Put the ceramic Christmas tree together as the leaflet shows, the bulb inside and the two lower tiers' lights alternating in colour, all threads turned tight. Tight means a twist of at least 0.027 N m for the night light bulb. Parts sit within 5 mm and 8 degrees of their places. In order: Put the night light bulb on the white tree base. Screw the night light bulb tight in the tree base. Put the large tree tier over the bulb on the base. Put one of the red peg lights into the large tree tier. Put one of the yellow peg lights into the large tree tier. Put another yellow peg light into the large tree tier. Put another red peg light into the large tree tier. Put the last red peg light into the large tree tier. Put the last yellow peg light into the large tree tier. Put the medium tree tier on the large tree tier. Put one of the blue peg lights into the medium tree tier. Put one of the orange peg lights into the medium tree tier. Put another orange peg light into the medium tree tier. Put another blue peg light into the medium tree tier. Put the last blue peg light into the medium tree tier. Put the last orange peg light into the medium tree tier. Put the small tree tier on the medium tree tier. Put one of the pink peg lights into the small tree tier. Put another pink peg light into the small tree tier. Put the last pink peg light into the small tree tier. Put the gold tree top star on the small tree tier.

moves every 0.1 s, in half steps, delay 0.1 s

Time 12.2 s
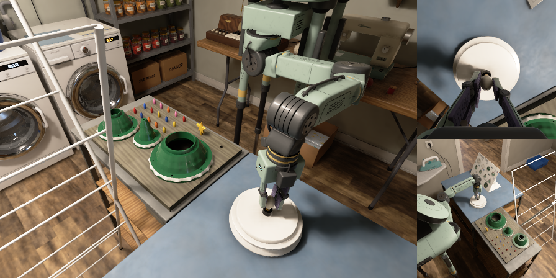C539 R541625345500600500400500492023e601579411

R498502498500610500500e498508498
R498502498500610502500
R498502498500612502500e502506500
R496502499500612502500
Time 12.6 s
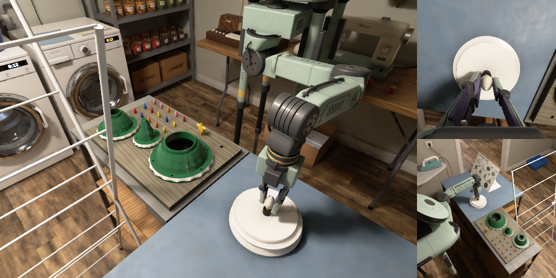C539 R541625345500600500423500564023e601581411

R496502499500608500500e500506500
R496502499500608500500
R496502499500612502500e498506498
R496502499500610502500
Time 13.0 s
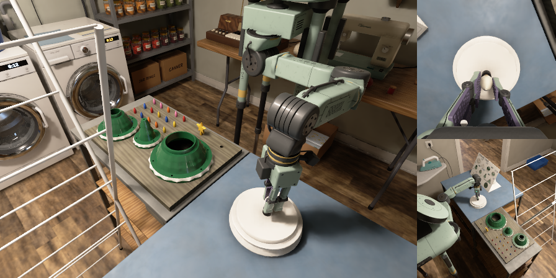C539 R541625345501600500490500599023e601582410

R496502499500610502500e498504498
R496502501500612500500
R496502501500610500500
R496502501502612500500e497504497
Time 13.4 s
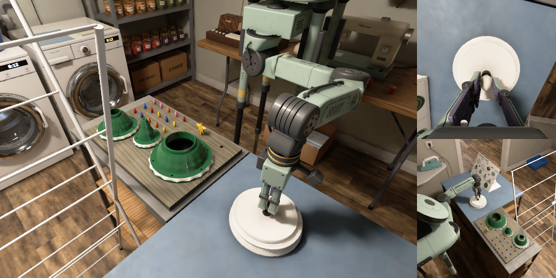C539 R541625345500600500562500579023e601583410

R496500501502610500500
R496500501502610500500e500488502
R497500503500612500500e503480505
R497500503500604500500
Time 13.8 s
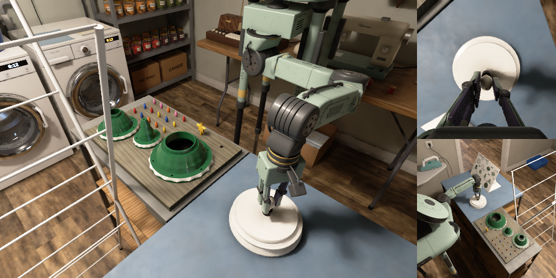C539 R541625345500600500599500513023e601583410

R497500503502568500500e498494500
R498500502502528500500
hold
hold
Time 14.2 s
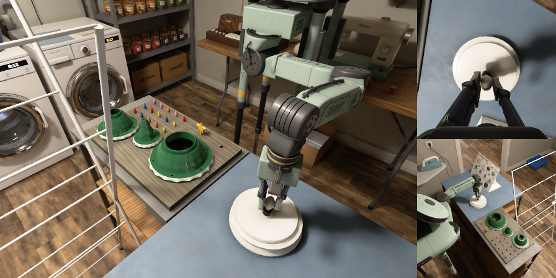C539 R541626345500600500594500465023e601581410

R497500503502500500510
hold
hold
R500500500
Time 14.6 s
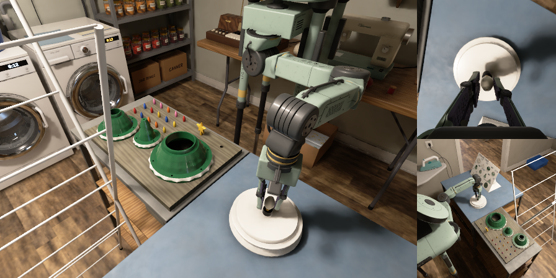C539 R541626345500600500593500464031e601581410

R500500500500494500500
R500500500500456500500
R500500500500414500500e502494502
R500500500500390500500
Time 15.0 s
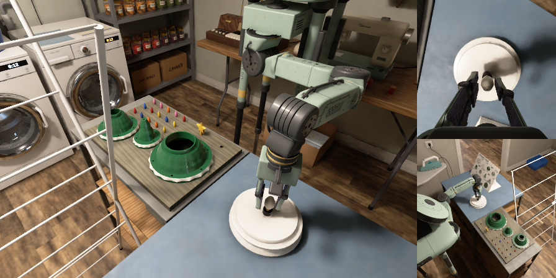C539 R541626345500600500597500475033e601582410

R502500500500386500500e502488502
R500500500500388500500
R500498498500386498500e501488504
R500500500500386500500
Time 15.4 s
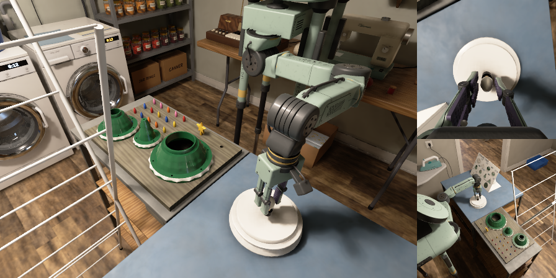C539 R541626345500600500586500551033e601580411

R500500500500388500500e500486502
R500500500500386500500
R500498500500386500500
R500500500500384500500e500488502
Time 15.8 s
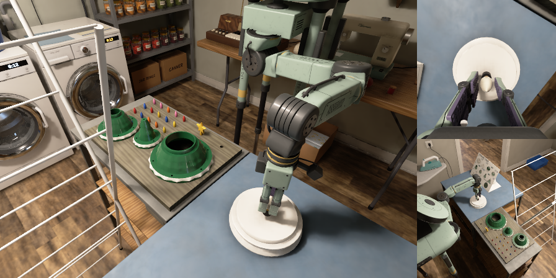C539 R541626345500600500523500597033e601578411

R500500500500386500500
R500500500500386500500e499482504
R500502500500386500500
R502500498500386500500e499484504
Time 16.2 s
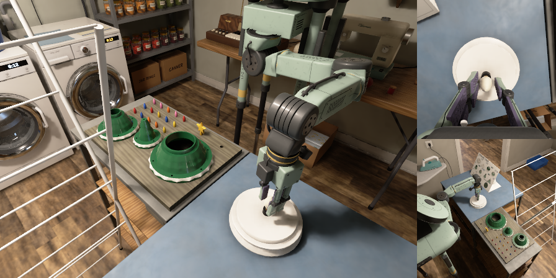C539 R541626345500600500445500584033e601575412

R500498500500388500500
R500498500500386500500e497482503
R500500500500386500500
R500500500500388500500e497482503
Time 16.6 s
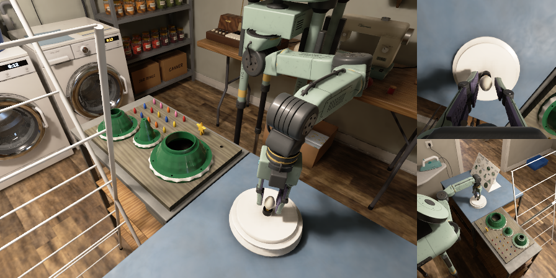C539 R541626345500600500401500517033e601572412

R500502500500388500500
R500500500500388500500e497480505
R500500500500388502500
R500498500500388500500e497480505
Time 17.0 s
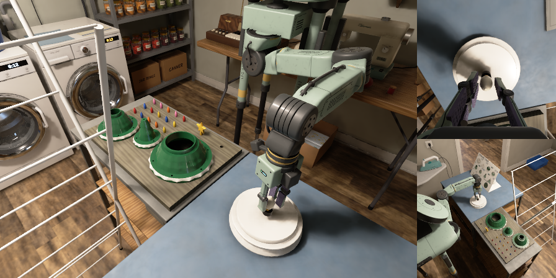C539 R541626345500600500419500441033e600569413

R500500500500386500500e495476505
R500500500500388500500
R500500500500394500500e495480505
R500500500500430500500
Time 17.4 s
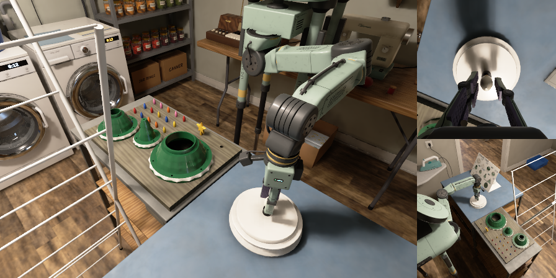C539 R541626345500600500486500401033e599564414

hold
hold
R502500500500500500487
hold
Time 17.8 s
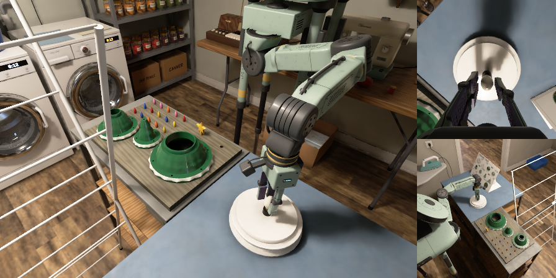C539 R541626345500600500517500402033e598563414

R500500500
hold
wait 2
R498502502
R498504502
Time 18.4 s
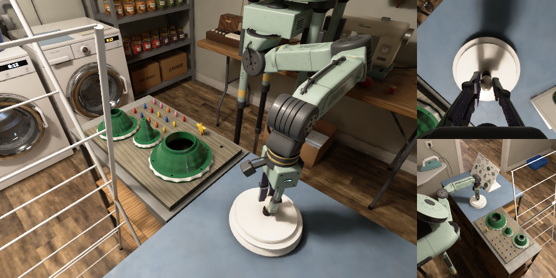C539 R541626345500600500518500402023e599563415

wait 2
R498504502500546500500
R498504502500590500500e505516497
R498504502502614502500
R498504502502614502500e505522495
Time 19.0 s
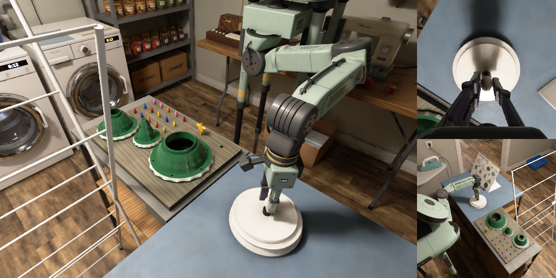C539 R541626345501600500488500401023e599564414

R498502502502616500500
R498502502500616500500e503520495
R498502502500616500500
R498502500500614500500e503516497
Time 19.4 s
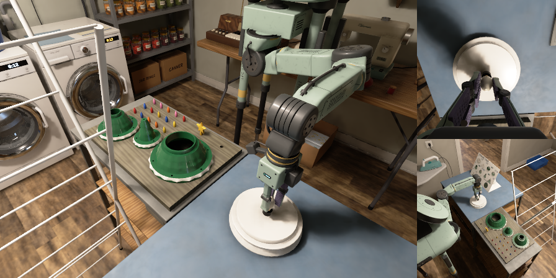C539 R541626345500600500420500440023e600569413

R498502500502614500500
R498502500502616500500e501518496
R498502500500614500500
R498502500500614502500e504514499
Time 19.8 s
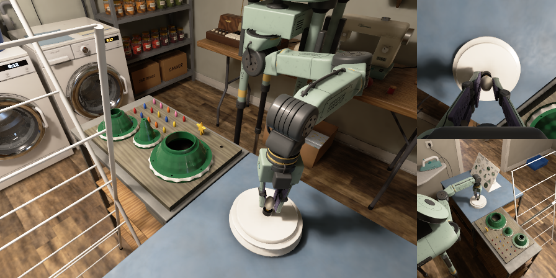C539 R541626345500600500401500517023e600572412

R498502500500614502500
R498502500500616500500e501514496
R498502500500614500500
R498502500500614500500e500512498
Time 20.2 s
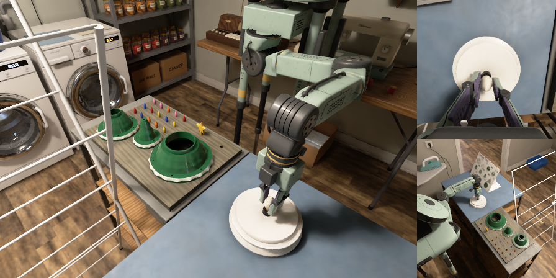C539 R541626345500600500444500583023e601575412

R498500500500614502500
R498500500502612502500e500510498
R498500500502616500500
R498500500500616500500e498508498
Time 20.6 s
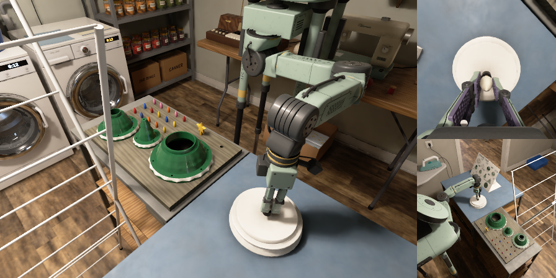C539 R541626345500600500521500598023e601578411

R498500500500612500500
R498500500500614502500e500510498
R498500502500614502500
R498500502500614502500e502504500
